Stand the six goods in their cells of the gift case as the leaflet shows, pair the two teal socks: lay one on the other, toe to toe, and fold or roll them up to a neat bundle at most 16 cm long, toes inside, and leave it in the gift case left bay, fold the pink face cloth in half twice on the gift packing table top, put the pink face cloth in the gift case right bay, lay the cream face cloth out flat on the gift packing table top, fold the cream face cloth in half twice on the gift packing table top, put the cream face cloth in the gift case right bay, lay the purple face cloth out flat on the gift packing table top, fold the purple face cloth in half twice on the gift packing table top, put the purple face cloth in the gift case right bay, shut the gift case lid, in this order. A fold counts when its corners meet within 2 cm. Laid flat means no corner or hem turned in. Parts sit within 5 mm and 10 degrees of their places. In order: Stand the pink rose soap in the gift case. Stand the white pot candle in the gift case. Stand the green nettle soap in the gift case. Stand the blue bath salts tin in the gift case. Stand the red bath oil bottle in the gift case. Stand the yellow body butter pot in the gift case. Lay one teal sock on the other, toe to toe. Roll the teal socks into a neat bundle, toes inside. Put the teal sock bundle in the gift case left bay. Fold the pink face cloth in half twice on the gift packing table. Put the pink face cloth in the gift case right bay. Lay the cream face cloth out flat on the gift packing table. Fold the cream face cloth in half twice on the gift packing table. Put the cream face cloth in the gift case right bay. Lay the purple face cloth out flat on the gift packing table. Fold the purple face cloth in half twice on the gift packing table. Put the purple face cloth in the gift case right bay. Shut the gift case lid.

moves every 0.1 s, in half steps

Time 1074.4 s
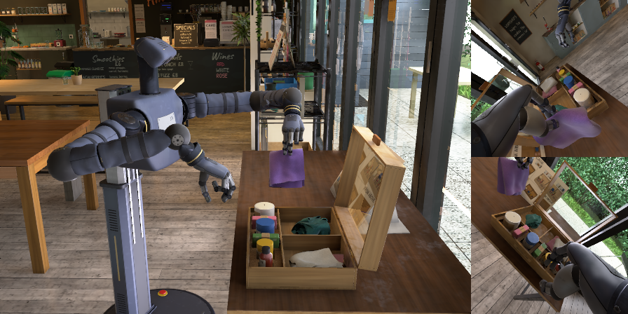C517 R484628569500600501598500520030t515524624i524569625m506569625r490540566l479539560e383595551 L545619656498598482508518598005t516470626i526451625m507448626r490457556l478458551e522593760

L509500545502490500500 B500500476
L508498547502490500500 B500500476
L509498547500490500500 B500500476
L510500547500492500500 B500500476
L511500547500492500500e484496544 B500500475
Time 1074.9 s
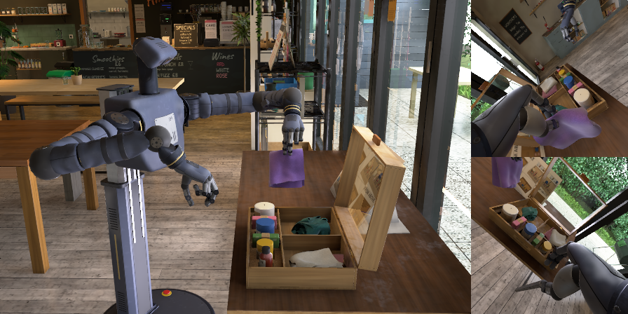C517 R472628562500600501599500511030t515524624i524569625m506569625r490540566l479539560e370595554 L545619656498598483508517598005t516470626i526451625m507448626r490457556l478458551e525593760

R498498498 L510500547500490500500e482494543 B500500475
L509500547500490500500e481496541 B500500475
L508500548500490500500 B500500474
R500500500500502500500 L511498549500490500500 B500500474
L512498549500490500500 B500500475
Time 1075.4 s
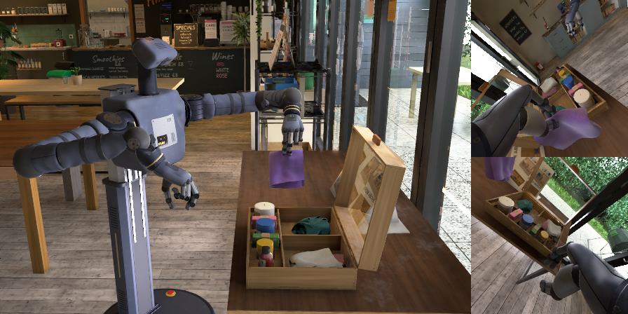C517 R459628556500600501600500500030t515524624i524569625m506569625r490540566l479539560e357595558 L545619655499598482508518598005t516470626i526451625m507448626r490457556l478458551e527592761

L511500549502490499500 B500500475
L510500549503490501500 B500500475
L509500550501492502500 B500500475
L510500550500492500500 B500500475
L510500548500490500500 B500500475
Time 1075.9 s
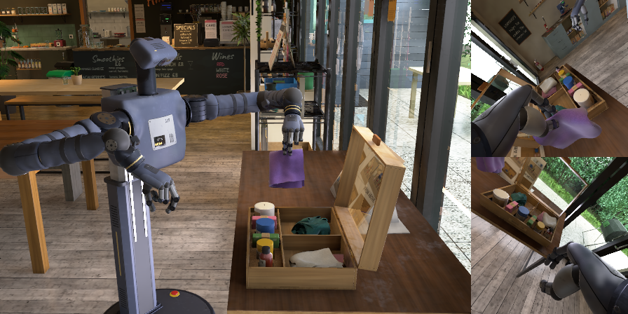C517 R447628552500600501600500492030t515524624i524569625m506569625r490540566l479539560e344595563 L545619655498598483508517598005t516470626i526451625m507448626r490457556l478458551e528593761

L510500548500490500500 B500500475
L510500548500490500500 B500500476
R501500502 L511498548500490500500 B500500476
L510498548500490500500 B500500476
L509500547500492500500 B500500476
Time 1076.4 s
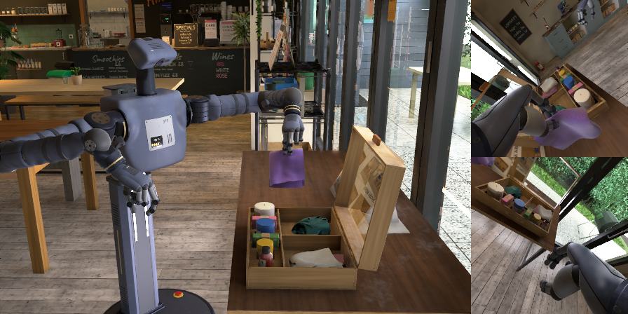C517 R433628549500600500598500482030t515524624i524569625m506569625r490540566l479539560e333595569 L545619655499598482508518598005t516470626i526451625m507448626r490457556l478458551e528593762

R502498499 L509500545501492502500 B500500477
R503498501500498500500 L509500545503490501500 B500500477
R503500501 L510500545502490499500 B500500478
L510500543500492500500 B500500478
L509498544500492500500 B500500478
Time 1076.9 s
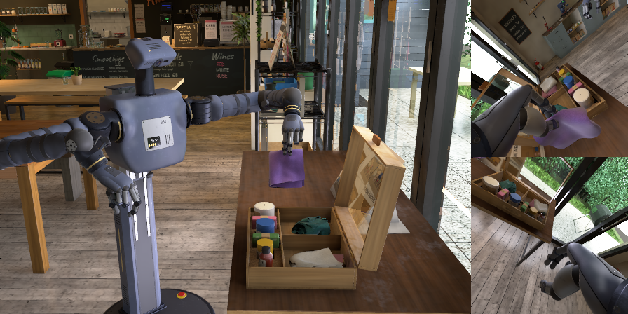C517 R421628547500600500597500474030t515524624i524569625m506569625r490540566l479539560e323595576 L545619656498598483508517598005t516470626i526451625m507448626r490457556l478458551e528592762

R503500501 L510500544500492500500 B500500479
L509500542500492500500 B500500480
R503500500 L509500540500492500500 B500500480
L508500539500492500500 B500500480
R503500500 L509500538501492502500 B500500481
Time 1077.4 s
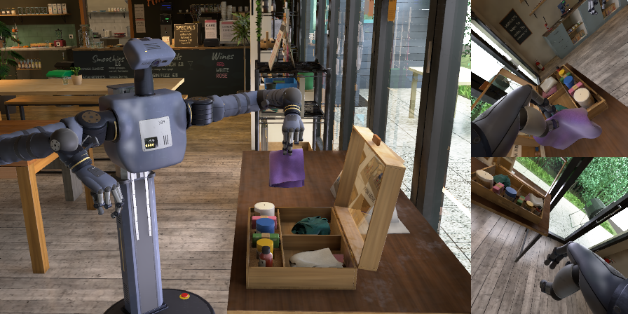C517 R410628546500600500594500467030t515524624i524569625m506569625r490540566l479539560e315596582 L545619656499598482507518598005t516470626i526451625m507448626r490457556l478458551e526591762

R503500500500498500500 L507500538501492502500 B500500482
R504500499 L507500538500492500500 B500500483
R504498499 L508500535500494500500 B500500484
R503498500 L508500535500494500500e479504525 B500500484
R503500500 L507500533500494500500e478506524 B500500485
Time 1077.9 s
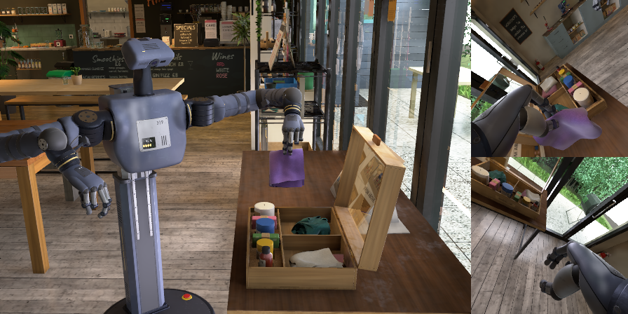C517 R403628546500600500592500462030t515524624i524569625m506569625r490540566l479539560e309596587 L545619657498598482507518598005t516470626i526451625m507448626r490457556l478458551e524591762

L505498530500494500500 B500500486
R503500500 L506500530501494499500 B500500486
R503500500 L506500527501494499500 B500500487
R503500500500498500500 L506500524500494500500 B500500488
R503500500 L505498526500494500500 B500500489
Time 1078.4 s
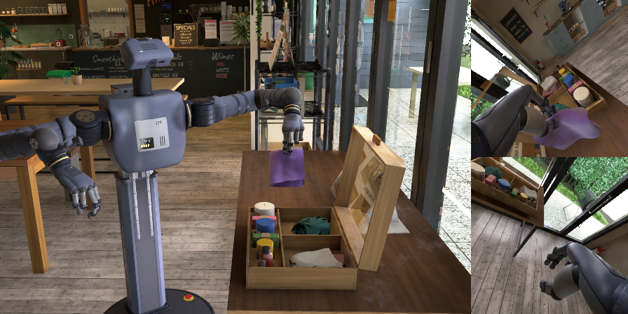C517 R396628546500600500590500457030t515524624i524569625m506569625r490540566l479539560e305597592 L545619657499598483506518598005t516470626i526451625m507448626r490457556l478458551e522591762

R503500500 L504500524501496501500 B500500489
R506500500 L506500523500496500500 B500500490
L506500520500496500500 B500500491
R504500499 L504500518500496500500 B500500493
R504500499500498500500 L503500517 B500500493
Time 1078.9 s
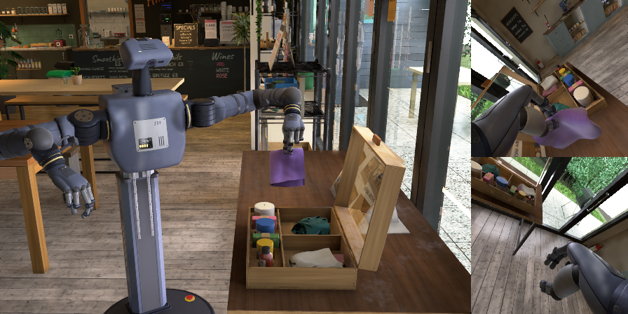C517 R392628547500600500589500454030t515524624i524569625m506569625r490540566l479539560e302597595 L546619658499598483505517598005t516470626i526451625m507448626r490457556l478458551e520591762

R504500501 L503498517500498500500 B500500494
R503498500 L503498514500496500500 B500500495
R503498500 L502500513 B500500496
R503500500 L502500510500498500500 B500500497
R504500501 L502500507 B500500498
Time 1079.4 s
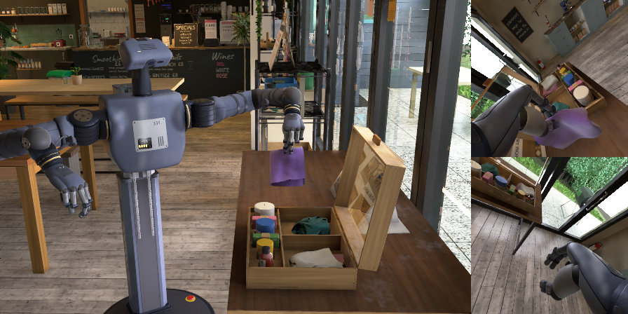C517 R390628547500600500589500454030t515524624i524569625m506569625r490540566l479539560e301598596 L546619660499598482505518598005t516470626i526451625m507448626r490457556l478458551e519591763

R506500500500498500500 L500500506 B500500498
L500500506
R503500500 L502500504500498500500
R503500500 L502500504
R503500500
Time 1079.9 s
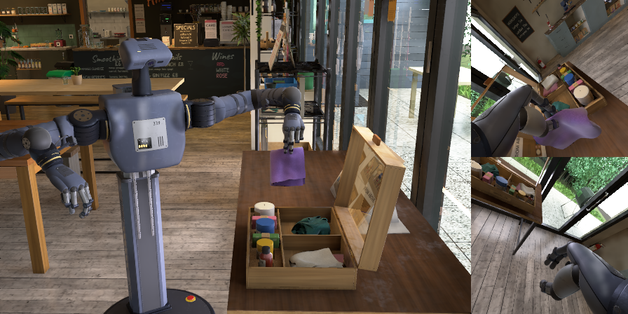C517 R391628547500600500589500454030t515524624i524569625m506569625r490540566l479539560e301598595 L546619660499598482504518598005t516470626i526451625m507448626r490457556l478458551e518591763

R503500500 L500500503
hold
hold
hold
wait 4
B503500500
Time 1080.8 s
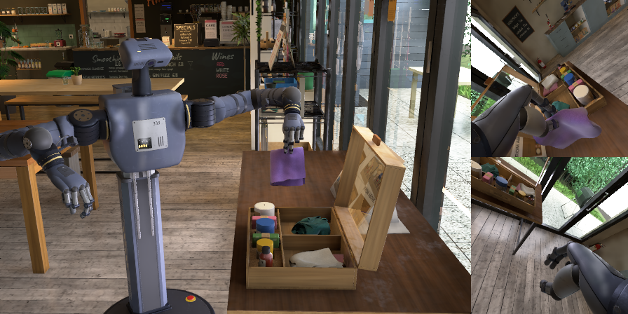C517 R391628547500600500589500454030t515524624i524569625m506569625r490540566l479539560e302599595 L546619661499598482504518598005t516470626i526451625m507448626r490457556l478458551e518591764

B513500500
B528500500
B542500499
B551500499
B551500500
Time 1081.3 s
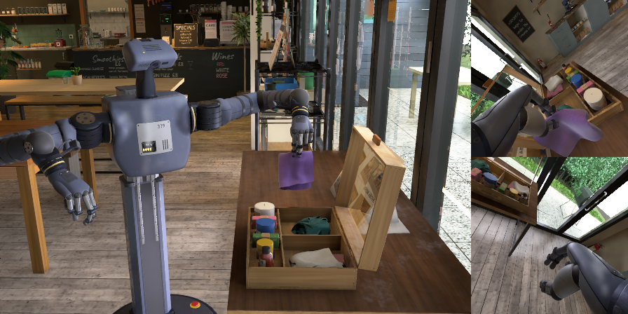C517 R399628532501600500589500454030t515524624i524569625m506569625r490540566l479539560e309598580 L554619646499598482504518598005t516470626i526451625m507448626r490457556l478458551e526591749

B545500500
B532500500
B516500500
hold
hold
